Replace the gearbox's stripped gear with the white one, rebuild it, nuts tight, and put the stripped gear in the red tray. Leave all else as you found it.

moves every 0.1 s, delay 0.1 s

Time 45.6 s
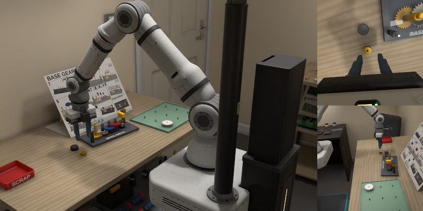C522 R424668583500600500583500556038e480543551

R526486551500556500500
R526487552500558500500
R526488552501558500500
R526487551501558499500
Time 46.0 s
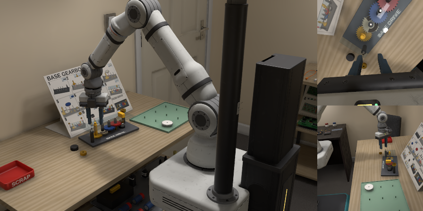C522 R434661604500600499598500481038e488541559

R526487551500558499500
R526487552500558500500
R526488552501558500500
R526488551501558499500
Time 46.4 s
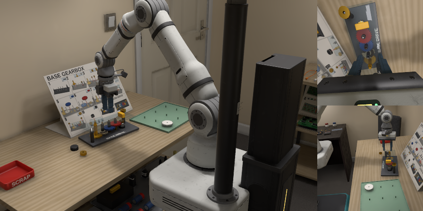C522 R445655625499600499551500414038e495543568

R525493549501556499500
R523503546501551500500
R517517533501538500500
R508528516500519500500
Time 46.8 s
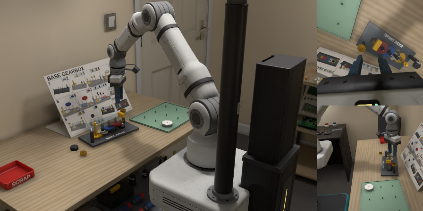C522 R455653646499600500474500403038e500548578

R502526503
R500514499
hold
hold
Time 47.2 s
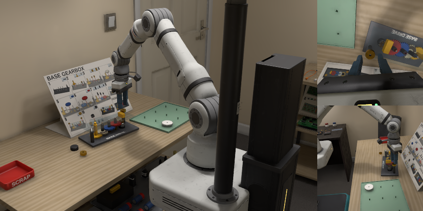C522 R457662650499600500458499409038e499554583

hold
R500509500
R500517500
R500518500
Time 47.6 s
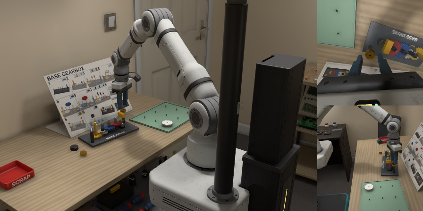C522 R457663650499600500458500409038e499554583

R500511500
hold
hold
R500500500500500499462
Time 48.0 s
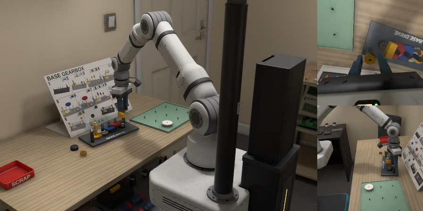C522 R457668650500600500458500409038e498556585

hold
hold
hold
hold
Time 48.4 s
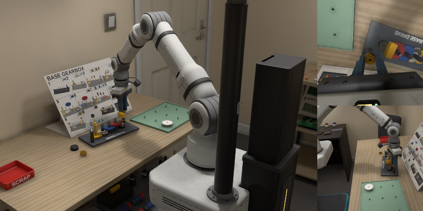C522 R457668650500600500458500409026e497557585

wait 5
R500500499500482501500
R500500499500463501500
R500500499500449501500
R500500499500443500500
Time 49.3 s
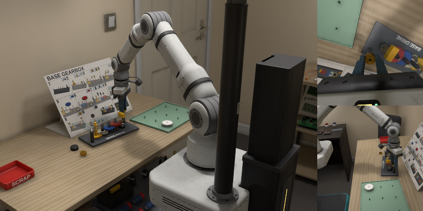C522 R457668650500600500482500402025e498557585

R500500499500440500500
R500500499499439500500
R500500499499439500500
R500500499499440500500
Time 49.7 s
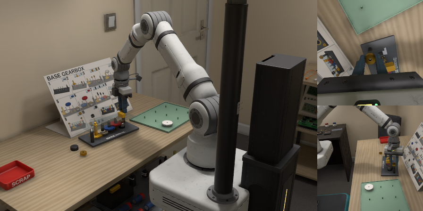C522 R457668650500600501561500421025e498556585

R500500499499440500500
R500500499499440500500
R500500499499440500500
R500500499499439500500
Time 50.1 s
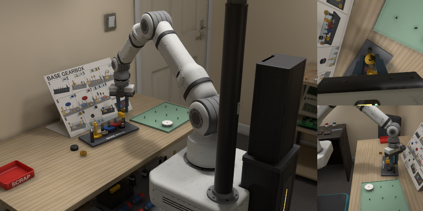C522 R457668650500600501600500495025e498556585

R500500499499439500500
R500500499499440499500
R500500499499440499500
R500500499499440499500
